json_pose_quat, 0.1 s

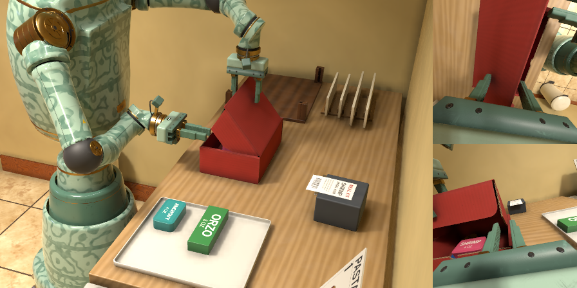R 449 -103 125, 100 -5 -4, -5 -100 0, 22. L 528 59 181, 0 0 -100, -100 6 0, 58. Base. Camera 830 -1368 832, -23 84 -49, 96 27 2
{"right": {"position": [0.449, -0.103, 0.125], "rotation": [0.018, 0.720, -0.016, 0.694], "gripper": 0.022}, "left": {"position": [0.528, 0.059, 0.181], "rotation": [0.001, 0.685, -0.729, 0.003], "gripper": 0.058}, "base": [0.000, 0.000, 0.000]}

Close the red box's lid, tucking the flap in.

{"right": {"position": [0.428, -0.125, 0.125], "rotation": [0.043, 0.725, 0.033, 0.686]}, "left": {"position": [0.524, 0.060, 0.172], "rotation": [-0.028, 0.684, -0.728, 0.032]}}
